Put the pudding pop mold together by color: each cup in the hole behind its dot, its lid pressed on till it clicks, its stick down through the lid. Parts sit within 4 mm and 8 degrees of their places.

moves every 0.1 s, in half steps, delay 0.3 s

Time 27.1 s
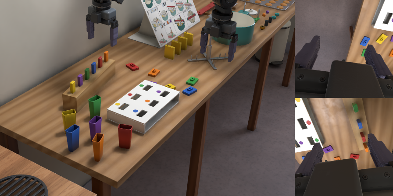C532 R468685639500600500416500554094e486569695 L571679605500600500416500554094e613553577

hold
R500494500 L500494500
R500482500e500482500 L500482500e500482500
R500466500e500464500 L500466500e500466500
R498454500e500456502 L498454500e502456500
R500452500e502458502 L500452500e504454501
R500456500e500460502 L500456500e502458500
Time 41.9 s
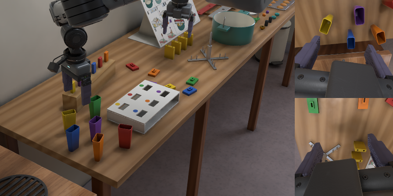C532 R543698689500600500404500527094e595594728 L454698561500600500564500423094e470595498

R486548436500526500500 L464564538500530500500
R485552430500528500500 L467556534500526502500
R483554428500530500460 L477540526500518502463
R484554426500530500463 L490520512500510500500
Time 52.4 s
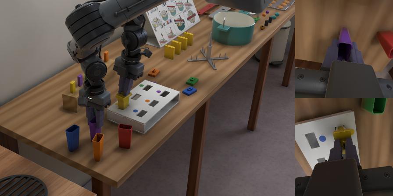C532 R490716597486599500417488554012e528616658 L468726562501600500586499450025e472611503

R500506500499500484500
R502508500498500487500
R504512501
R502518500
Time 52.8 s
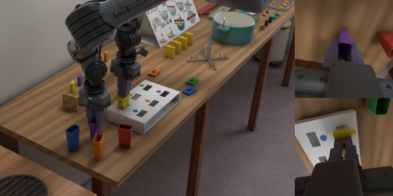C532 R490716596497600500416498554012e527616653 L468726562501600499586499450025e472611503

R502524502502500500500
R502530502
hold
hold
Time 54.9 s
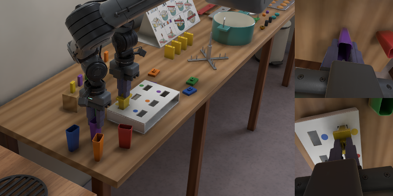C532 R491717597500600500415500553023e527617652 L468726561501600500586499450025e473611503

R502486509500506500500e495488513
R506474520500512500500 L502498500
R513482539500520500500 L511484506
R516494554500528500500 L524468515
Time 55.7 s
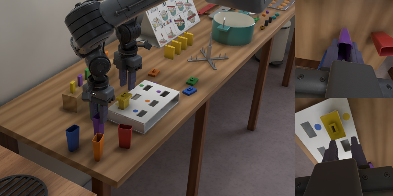C532 R494714608500600500429500571030e530616666 L474719565501600500586499450025e472609502

R521516559500534498500 L577470557e484516564
R521516561500534498500 L578484562e485524581
R519516561500534500500 L577494568500502500500e490532594
R521516559500534500500 L576500571e489518612
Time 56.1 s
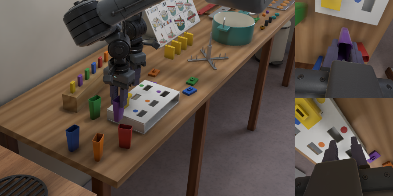C532 R499717621500600500450500587030e536619678 L491710576500600500586500449025e469612512

R521516559500534500500 L574502573e488500628
R519516561500532500500 L567502576e497494634
R521516561500532500500 L567502578e509492632
R521514559500534500500 L562502579500502500500e520486630
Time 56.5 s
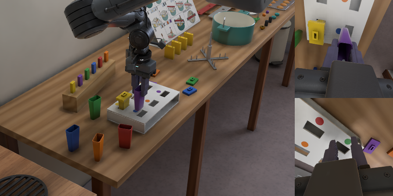C532 R504720635500600500475500597030e544621689 L508710592500600500586500448025e467616537

R521514561500534500500 L558502580e531494616
R519516561500534500500 L554500580e539506597
R521516559500534500500 L543500565e534498578
R520514555500532500500 L528500546500502500500e523484559
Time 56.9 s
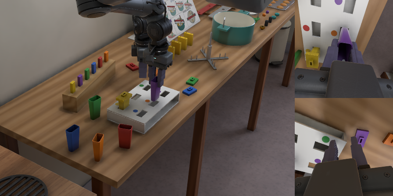C532 R508724649500600500501500600030e553623698 L522710610500600500585500448025e471614565

R514512545500524500500 L512500525e512486533
R510508530500516500500
R506504513500510500500
L500500500
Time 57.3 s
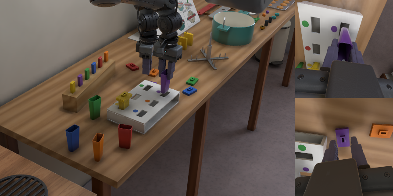C532 R513727661500600500524500597030e561623705 L529710621500600500585500447025e477613579

hold
hold
hold
hold
L498500500
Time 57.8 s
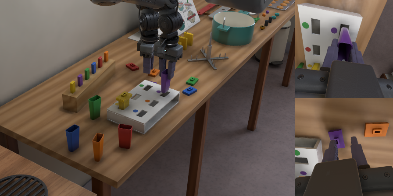C532 R513727663500600500529500596030e563623706 L529710621500600500585500447025e477613579

L496500501
hold
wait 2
L500508500
L500516498500498498500
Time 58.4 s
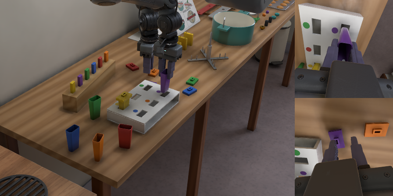C532 R513727663500600500529500596030e563623706 L529710621500600500585500447025e477612578

L502528498
L500536498
L502540500
L500540500
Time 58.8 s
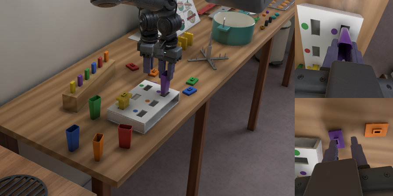C532 R513727663500600500529500596030e563623706 L529714621501600500585499448025e477615578

L500532500
L500522500
L500512500
L500504500500500500519
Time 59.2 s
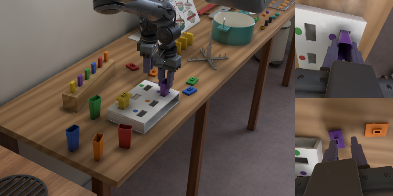C532 R513727663500600500529500596030e563623706 L529722621501600500585499448025e479619577

hold
hold
hold
hold
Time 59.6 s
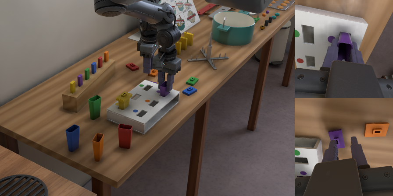C532 R513727663500600500529500596030e563623706 L529724621501600500585499448026e480620577

hold
hold
hold
R504500489 L498478500
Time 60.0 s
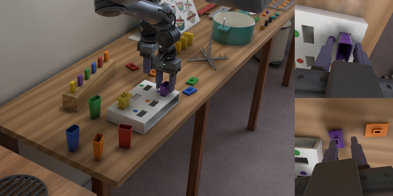C532 R513727663500600500529500596030e563623706 L529724621501600500585499448044e480620577

R508500477 L494456499e485472501
R508500471 L477440492500502500500e473458491
R507498475 L457436482e461452472
R503498482 L432460471500504500500e456458451
L413490463500506500500e457468435
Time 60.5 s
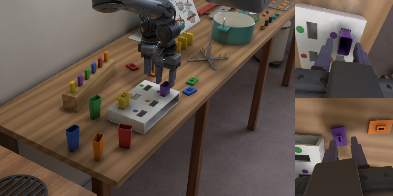C532 R515727659500600500529500596030e562624704 L527715620501600500585499447044e476614576

L404506459500506500500
L404508461500506500500
L404506461500506500500
L404506461500504502500
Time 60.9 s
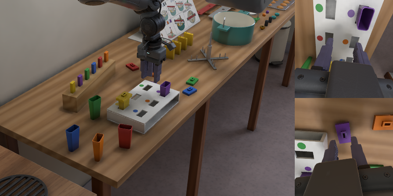C532 R515727656500600500529500596030e562625704 L509711612501600500583500444044e467607562

L404506459500504502500e485476442
L406508462500506500500e488476447
L405508464500506500500e491478451
L409510462500504500500e494484458
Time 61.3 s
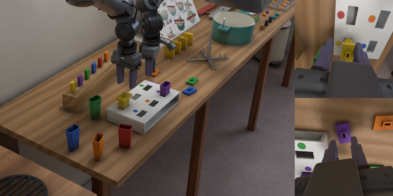C532 R515727657500600500529500596030e562625704 L487712604500600500580500441044e462601548

L428508470500504500500e496486469
L449504480
L473502491
L493502497
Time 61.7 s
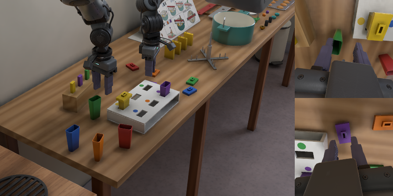C532 R515727656500600500529500596030e562625704 L468714596500600500578500437044e461598539

hold
hold
hold
hold
L502500500
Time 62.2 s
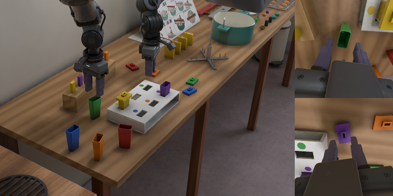C532 R515727656500600500529500596030e562625704 L465714594500600500578500437044e461597537

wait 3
R502522500502502500500 L500520502500508500500
R502544500e496514487 L500542502500512500500
R502548500 L502546500500508500500
R498538502500500502500 L500538502
R500526500 L500526500
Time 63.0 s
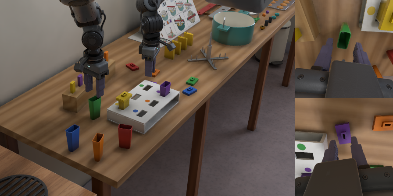C532 R515731657500600500529500596030e561627702 L465717595500600500575500434044e461600539

R502516500 L502516500
R498508500 L498508500
hold
hold
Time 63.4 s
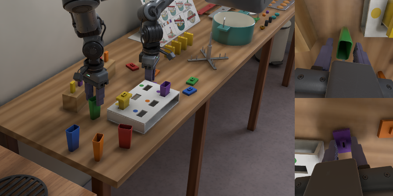C532 R515738657500600500529500596030e561629700 L465725595500600500574500433044e462604541

R500502500500500500470 L500500500500500500479
hold
hold
hold
hold
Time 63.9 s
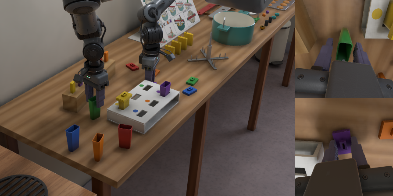C532 R515739657500600500529500596030e561629700 L465726595500600500574500433044e462604541

hold
hold
hold
R503482494500496500500
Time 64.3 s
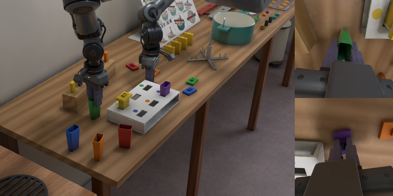C532 R515739657500600500529500596012e561629700 L465726595500600500574500433025e462604541

R504458491500492500500
R505436483500482500500
R511428474500470500500e485466515 L500500500
R512442468500466500500
R514462468500466498500
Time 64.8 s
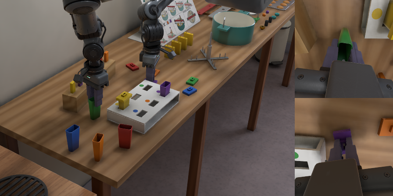C532 R516732655499600500525500597012e561626703 L465726595500600500574500433025e462604541

R515474466500466498500
R511480465500464500500
R513484466500464500500
R512486468500466500500
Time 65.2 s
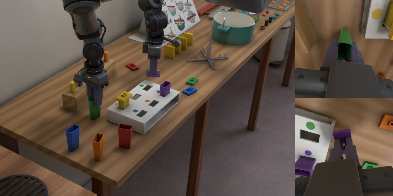C532 R519721648500600500499500600012e557622703 L465726595500600500574500433025e462604541

R512486468500466500500
R513484466500466498500
R513484466500466498500e475490483
R514486468500466500500e474486485
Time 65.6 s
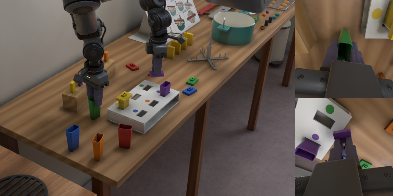C532 R521717641499600500472500596012e554621701 L465726595500600500574500433025e462604541

R512486468500464500500e469480482
R515484466500464500500e465474479
R512484468500466500500e469478480
R512484468500466500500
